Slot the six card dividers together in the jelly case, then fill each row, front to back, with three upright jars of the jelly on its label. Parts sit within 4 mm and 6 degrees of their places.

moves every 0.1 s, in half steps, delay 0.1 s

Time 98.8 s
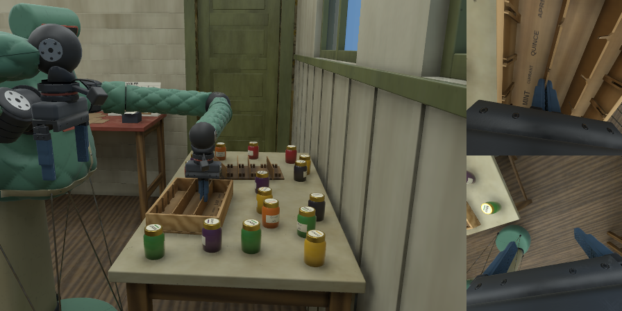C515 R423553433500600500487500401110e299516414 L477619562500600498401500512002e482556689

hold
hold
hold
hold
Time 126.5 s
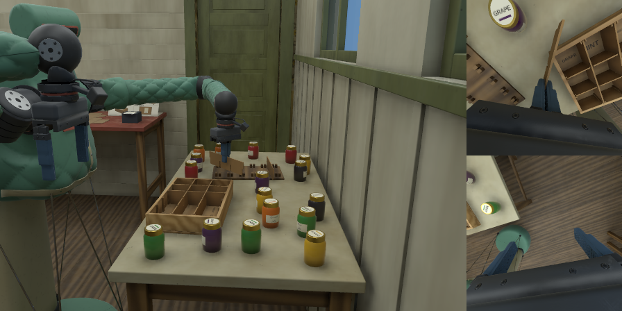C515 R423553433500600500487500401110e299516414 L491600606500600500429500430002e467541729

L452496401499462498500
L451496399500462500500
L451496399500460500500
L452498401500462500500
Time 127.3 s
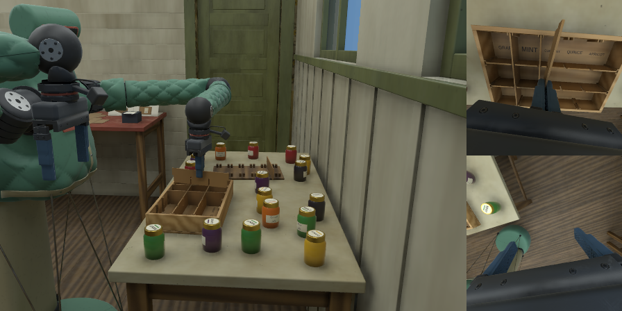C515 R423553433500600500487500401110e299516414 L472600562501600501478501402002e483540688

L475498454498482501500e510506443
L483498472498488501500e505508458
L493496490
hold
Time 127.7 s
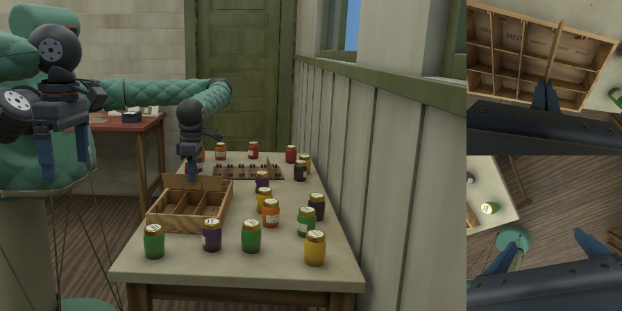C515 R423553433500600500487500401110e299516414 L468600555500600500488500401002e484540680

hold
hold
hold
L498506501500500496500
L498518501499500494500
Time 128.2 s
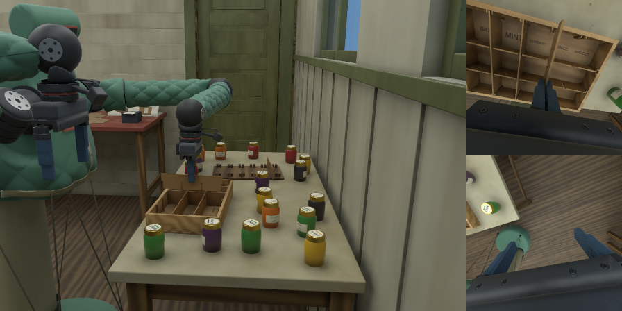C515 R423553433500600500487500401110e299516414 L468600555501600500488500401002e484540680

L497524503
L500526504498500496500
L499522503
L498520501498500496500
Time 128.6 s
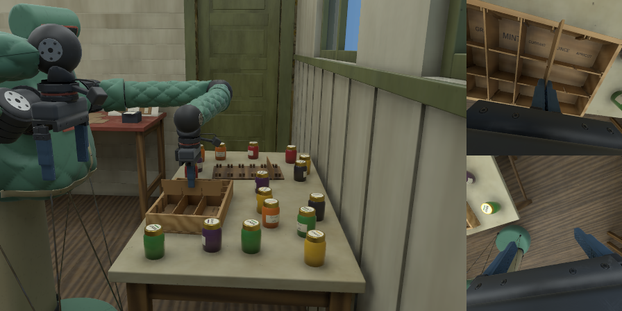C515 R423553433500600500487500401110e299516414 L468606555504600499488500401002e484543680

L498522501
L499526503
L499524503
L499518503
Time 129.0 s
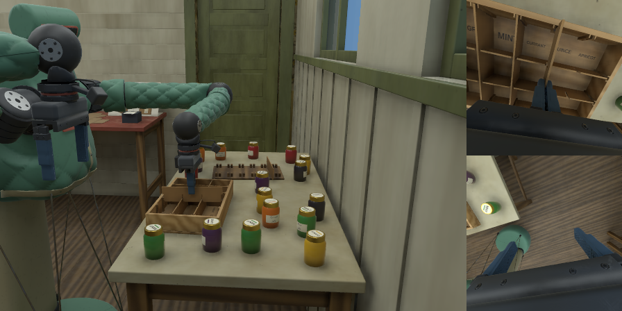C515 R423553433500600500487500401110e299516414 L468611555505600499488500401002e484547680

L496514502
L496512502
L497516503502500504500
L499520503501500508500
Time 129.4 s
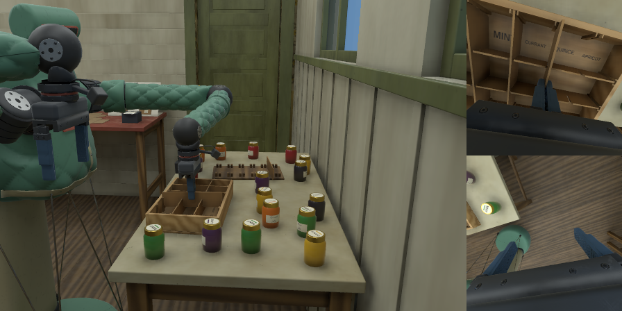C515 R423553433500600500487500401110e299516414 L468615555505600499488500401002e484549679

L498520501501500506500
L499518503499500503500
hold
L499502503
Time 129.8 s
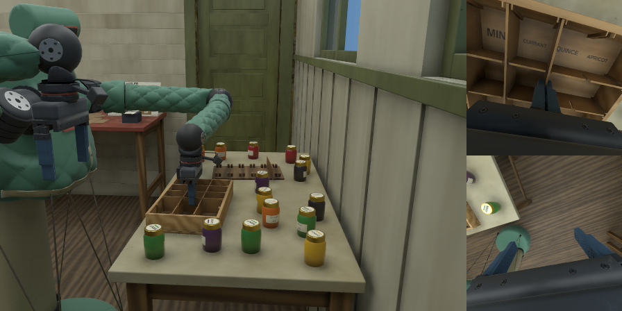C515 R423553433500600500487500401110e299516414 L468620555501600499488500401002e484552680

hold
hold
L498500501501500502516
hold
L499500503500500500500
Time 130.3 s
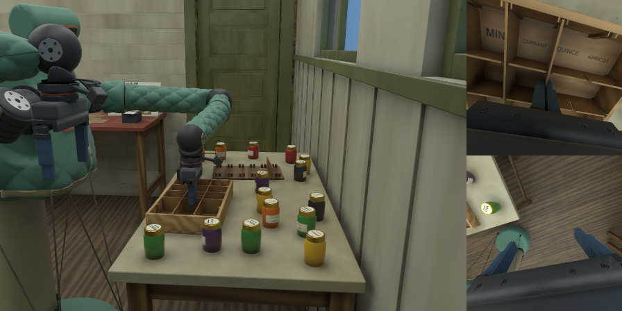C515 R423553433500600500487500401110e299516414 L468620554500600500488500401016e484552679

hold
hold
hold
hold
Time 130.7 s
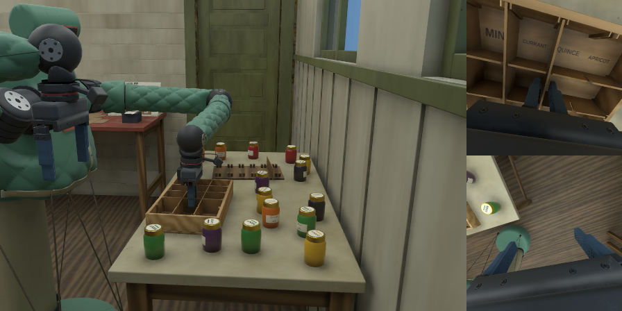C515 R423553433500600500487500401110e299516414 L468620555500600500488500401018e484552679

L498498501
hold
L499496503
L499482503
L497466503
L500446504
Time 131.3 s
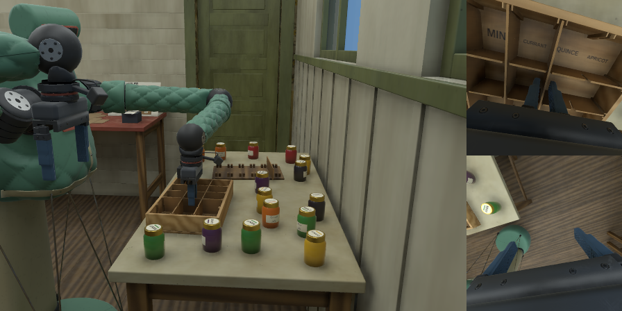C515 R423553433500600500487500401110e299516414 L468617555500600500488500401018e484550680

L504434509500502500500e501466502
L518446531500512500500e497468523
L535468554500520500504
L549486575500528500500
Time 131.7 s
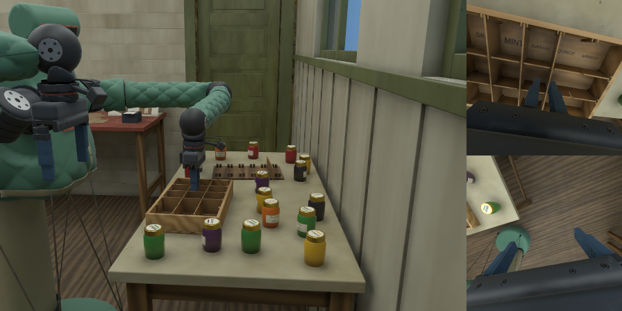C515 R423553433500600500487500401110e299516414 L473607561501600500480500402018e483544687

L559492588500534500500
L560498591500534500500
L560498591500534500500
L564498594500534500500
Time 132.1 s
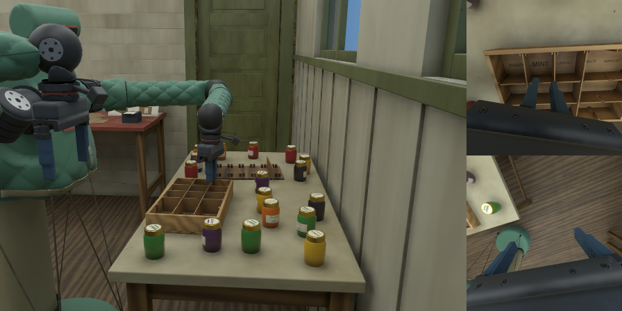C515 R423553433500600500487500401110e299516414 L486606580500600500455500410022e478544706

L562498591500534500500e473496571
L563498592500534500500
L563496592500534500500
L562498595500534500500
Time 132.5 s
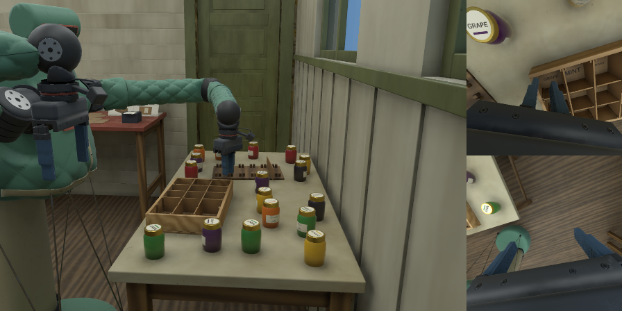C515 R423553433500600500487500401110e299515414 L500606600500600499434499425022e470543723

L560498591501534497500
L563498592501536497500
L560496590500534500500e474496540
L561496593500534500500
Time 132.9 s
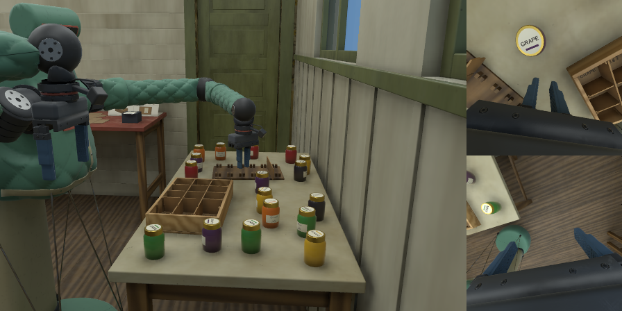C515 R423553433500600500487500401110e299516414 L514606620500600499417500445022e463543736

L560496591500534500500
L564498594500534500500
L562498591499534498500
L564498594499536498500
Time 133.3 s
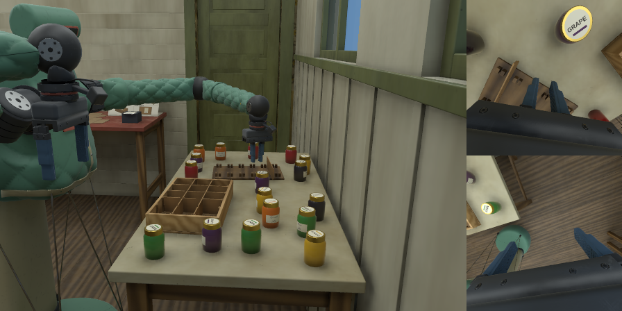C515 R423553433500600500487500401110e299516414 L528606640500600499405500468022e457544745

L560498590502534499500e486500517
L550498578502530499500e491498510
L542496565500524500500e497498503
L529498546500516500500
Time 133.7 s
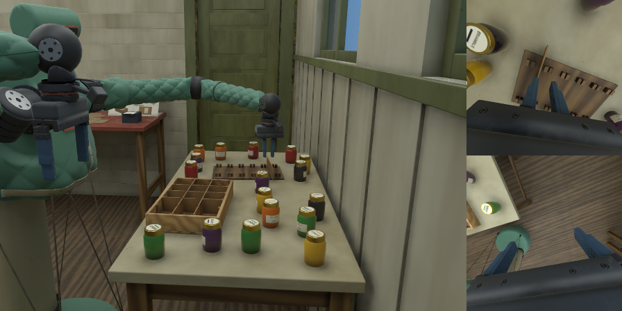C515 R423553433500600500487500401110e299516414 L540606656499600499401499490022e453543749

L517496529499510498500
L507498515
L500498504502502499500
L498498501
